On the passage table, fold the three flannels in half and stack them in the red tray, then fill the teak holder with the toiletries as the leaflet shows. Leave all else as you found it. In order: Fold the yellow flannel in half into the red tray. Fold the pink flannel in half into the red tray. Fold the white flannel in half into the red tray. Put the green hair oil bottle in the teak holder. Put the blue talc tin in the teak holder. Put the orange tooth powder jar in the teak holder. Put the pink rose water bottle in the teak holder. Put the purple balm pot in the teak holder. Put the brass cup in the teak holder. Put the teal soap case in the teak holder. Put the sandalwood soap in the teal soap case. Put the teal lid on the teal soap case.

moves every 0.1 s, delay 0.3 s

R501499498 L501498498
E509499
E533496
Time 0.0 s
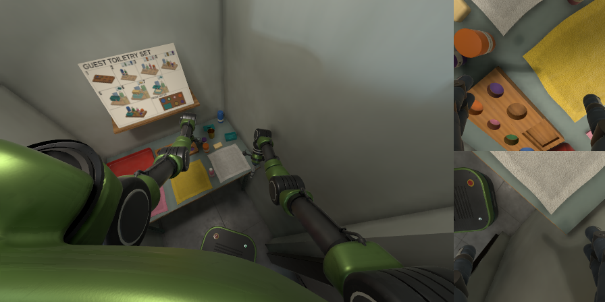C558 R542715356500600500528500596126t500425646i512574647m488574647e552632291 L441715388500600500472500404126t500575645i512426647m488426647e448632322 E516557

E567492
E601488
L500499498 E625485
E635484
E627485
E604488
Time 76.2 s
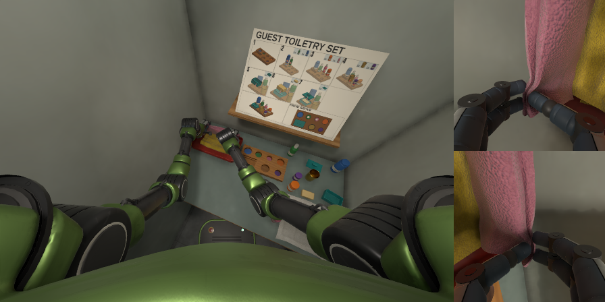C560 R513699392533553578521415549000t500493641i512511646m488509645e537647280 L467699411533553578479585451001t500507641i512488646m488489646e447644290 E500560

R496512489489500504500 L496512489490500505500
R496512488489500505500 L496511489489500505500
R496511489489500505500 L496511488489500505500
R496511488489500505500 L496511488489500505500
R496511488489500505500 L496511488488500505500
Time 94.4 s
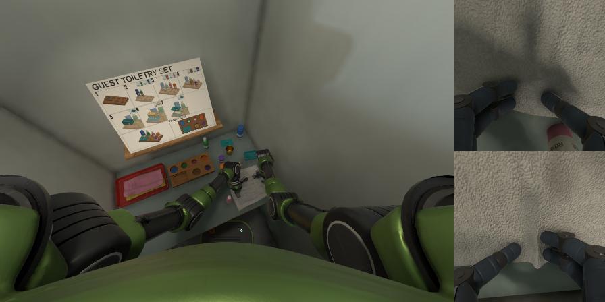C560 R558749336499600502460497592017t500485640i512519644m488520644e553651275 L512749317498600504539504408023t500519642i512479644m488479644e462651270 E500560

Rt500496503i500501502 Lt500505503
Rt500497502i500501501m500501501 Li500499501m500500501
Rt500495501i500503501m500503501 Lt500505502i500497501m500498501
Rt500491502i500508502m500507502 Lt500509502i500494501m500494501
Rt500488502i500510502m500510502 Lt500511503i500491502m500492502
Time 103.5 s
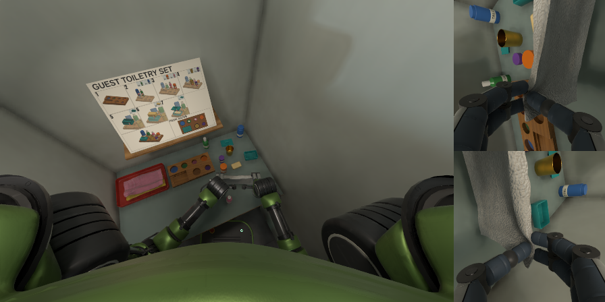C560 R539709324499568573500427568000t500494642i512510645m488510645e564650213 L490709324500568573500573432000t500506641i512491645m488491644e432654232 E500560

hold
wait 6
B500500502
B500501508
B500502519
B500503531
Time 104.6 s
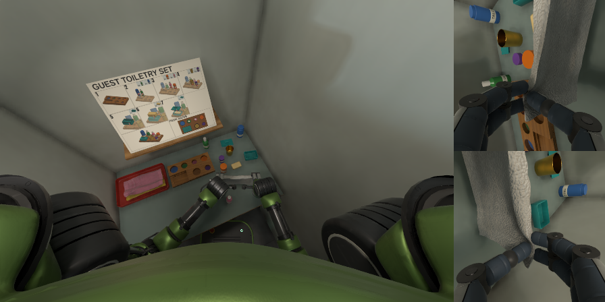C560 R539709324499568573500427568000t500494642i512510645m488510645e564650213 L490709324500568573500573432000t500506641i512491645m488491644e432654232 E500560

B500503542
B501504552
B501505561
B501506569
B500507574
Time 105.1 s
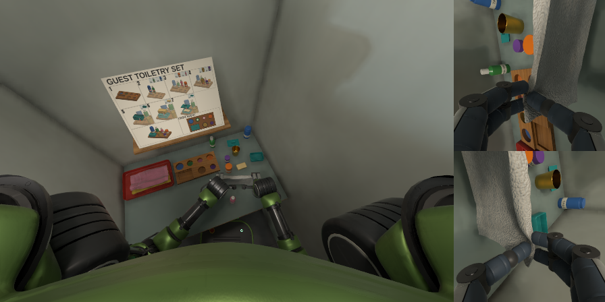C560 R539709324499568573500427568000t500494642i512510645m488510645e563650214 L490709324500568573500573432000t500506641i512491645m488491644e431654231 E500560

B500507579
B500507582
B500507583
B500507582
B500507580
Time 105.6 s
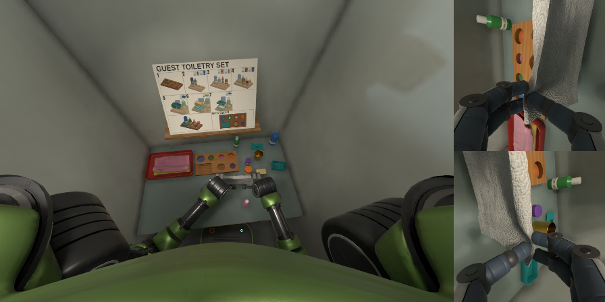C560 R539709324499568573500427568000t500494642i512510645m488510645e564650213 L490709324500568573500573432000t500506641i512491645m488491644e431654232 E500560

B501507576
B501506570
B500505563
B500505554
B500504544
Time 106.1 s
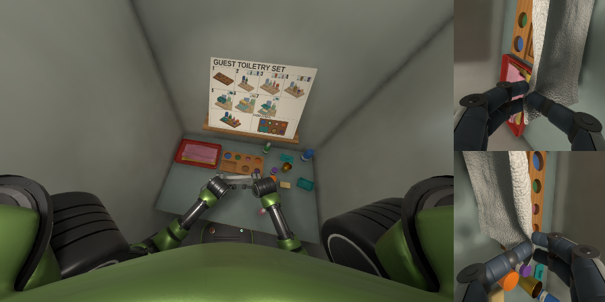C560 R539709324499568573500427568000t500494642i512510645m488510645e564650213 L490709324500568573500573432000t500506641i512491645m488491645e432654232 E500560

B500503534
B500502523
B501501511
hold
hold
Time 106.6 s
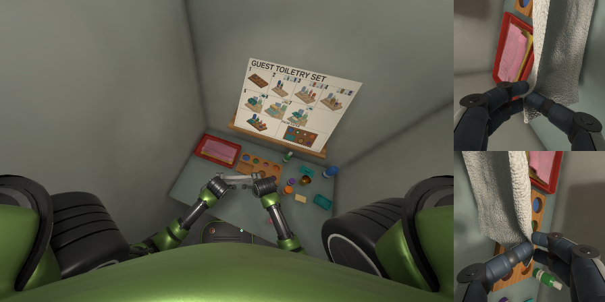C560 R539709324499568573500427568000t500494642i512510645m488509645e564650214 L490709324500568573500573432000t500506641i512491645m488491645e432654231 E500560

hold
hold
hold
hold
R500499499
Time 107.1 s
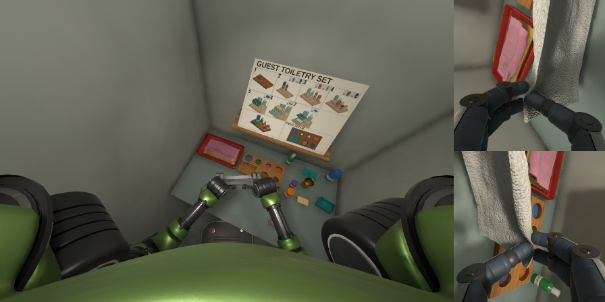C560 R539709324499568573500427568000t500494642i512510645m488509645e564650213 L490709324500568573500573432000t500506641i512491645m488491645e431654232 E500560

Re500504500 L500499500e500504500
R500499500e500508499 Le500509500
Re500514499 Le500514500
Re500517499 Le500517500
R500498499e500520499 Le500520500
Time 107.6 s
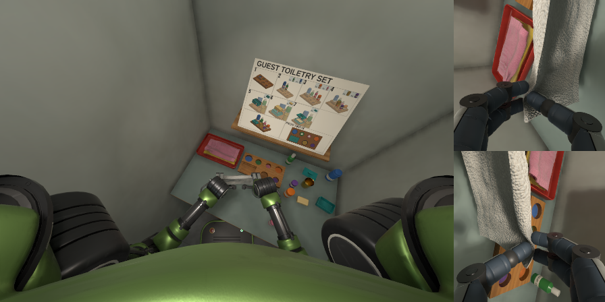C560 R539708324499568573500427568000t500494642i512510645m488509645e564650213 L490708324500568573500573432000t500506641i512491645m488491645e432654232 E500560

Re500522499 Le500523500
Re500524500 Le501525501
Re500526501 Le501526502
Re499526502 Le502526502
R500500500e499526502 Le502526503
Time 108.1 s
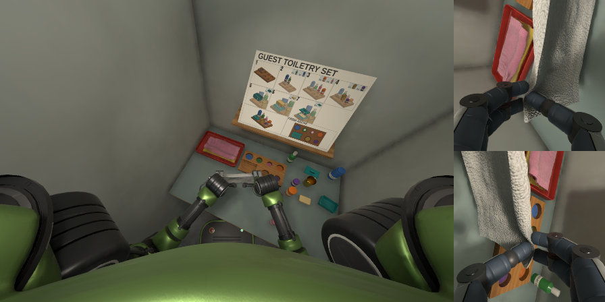C560 R539700324499568573500427568000t500494642i512510645m488509645e564649213 L490700324500568573500573432000t500506641i512491645m488491645e432653232 E500560

Re499525503 Le503525503
Re499523503 Le503523503
Re499520503 Le502519503
R500500499e499516502 L499500499e502516502
Re499512502 Le501512502
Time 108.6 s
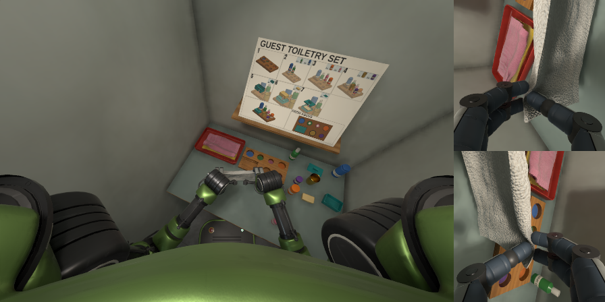C560 R539689324499568573500427568000t500494642i512510645m488509645e564649213 L490689324500568573500573432000t500506641i512491645m488491645e433654233 E500560

hold
hold
hold
hold
R499501501 L499500502
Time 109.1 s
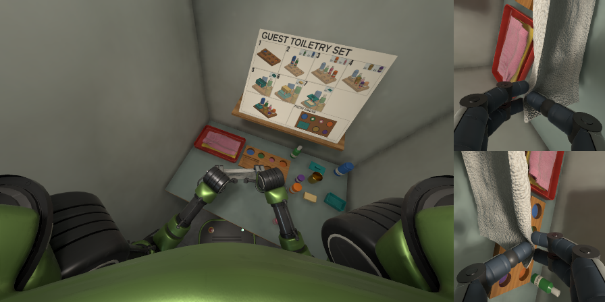C560 R539683324499568573500427568000t500494642i512510645m488509645e563651215 L490684324500568573500573432000t500506641i512491645m488491645e433655234 E500560

R498501503501501500500 L497500505501501500500
R495500508502502500500 L494500511502502500500
R492500512502503500500 L491501516502503500500
R488500516503504500500 L488501522503504500500
R486500520504505499500 L486500528504505500500
R484500523505506499500 L483500533505505499500
R482500526505506499500 L482500536505506499500
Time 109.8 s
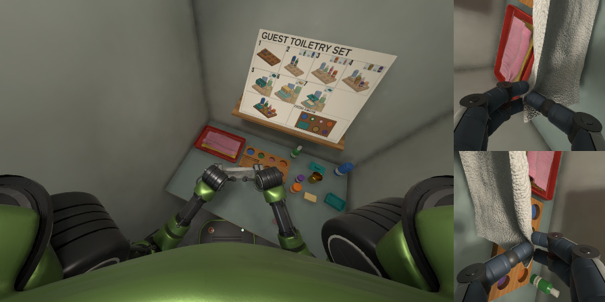C560 R537684327501567574501426567000t500494642i512510645m488509645e563651217 L488684327501567574499574433000t500506641i512491645m488491645e434655234 E500560

R481500528505507500500 L481500539505506499500
R481500530505507500500 L481500541506507500500
R481500531506507499500 L481499543506507500500
R481500532506507499500 L482500544506507500500
R481500532506507499500 L482500545506507499500
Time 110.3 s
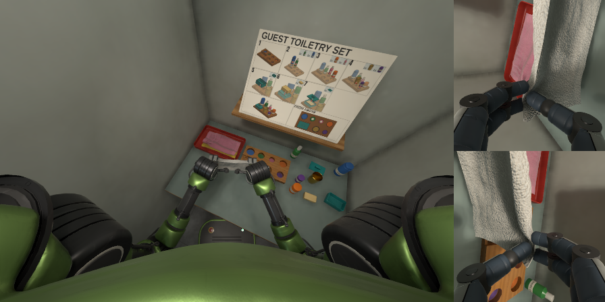C560 R531684337508562578506422562000t500494642i512510645m488509645e562654228 L482684342508562578494578438000t500506641i512491645m488491645e439655235 E500560

R482500532506507499500 L483500544506507499500
R484500531506507499500 L485499543506507499500
R486499530505507499500 L488499541506506499500
R489500529505506499500 L491499540505505499500
R491500529505506499500 L493499538505505499500
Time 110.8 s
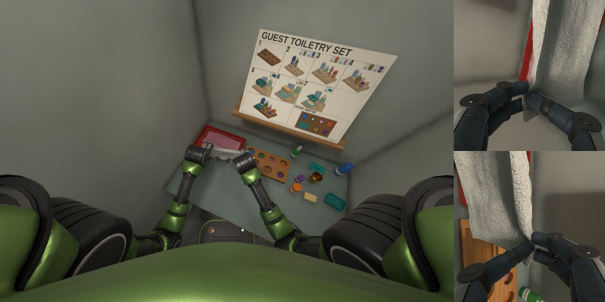C560 R523684351517555582511417554000t500494641i512510645m488509645e556656241 L475684361518555581489583446000t500506641i512491645m488491645e444656244 E500560

R493500530505505498500 L495499539505505499500
R494500531505506498500 L496500541505506499500
R495500533505506498500 L497501543505506499500
R496501535505506499500 L498501544505506498500
R498501535504505499500 L500501544505505498500
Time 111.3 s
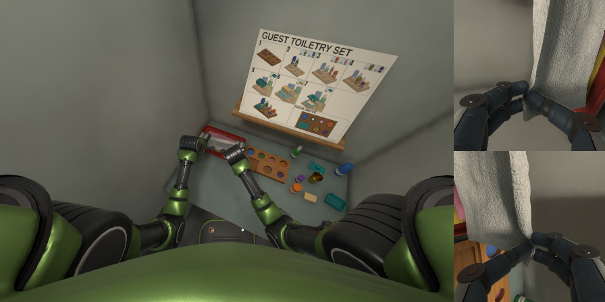C560 R518684364526549583514413546000t500494641i512510645m488509645e550656252 L471684379526549583486587453000t500505641i512491645m488491645e446655256 E500560

R499502534504505499500 L501500542505505498500
R500502531504505498500 L502500538504504499500
R501502528 L503501534503503499500
R503502523502502499500 L504501528502502500500
R506503518 L506502522
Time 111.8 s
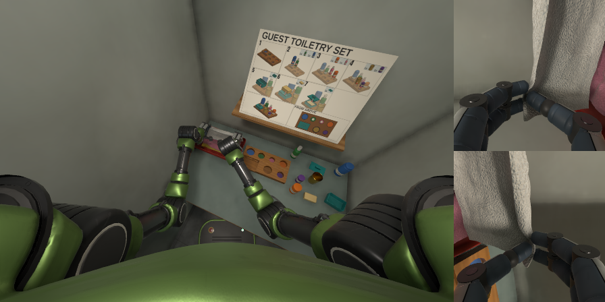C560 R516685379534543584516409539000t500494641i512510645m488509645e543653264 L470685397535542584485591461000t500505641i512491645m488491644e447652271 E500560

R507505514500501500500 L507503516
R507506511499501501500i500480490 L507506512499500501500
R506508510498501501500 L506508510498500501500
R506509509497500501500 L505509509497500501500
R505508507497500501500 L504507507497500501500
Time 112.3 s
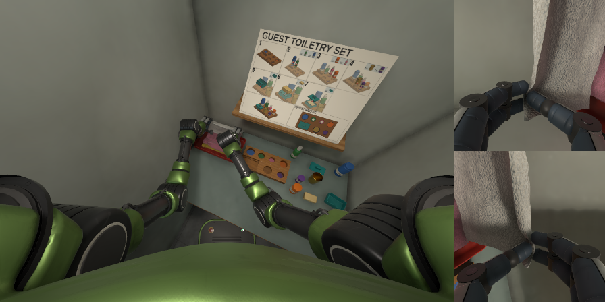C560 R517686389537540584516408536000t500494641i512510645m488509645e540650272 L472686409538539584484592464000t500505641i512491645m488491644e447648282 E500560

R504507504 L503505505
R503504501 L503502502498500501500
R503502499499500500500 L502501500
hold
hold
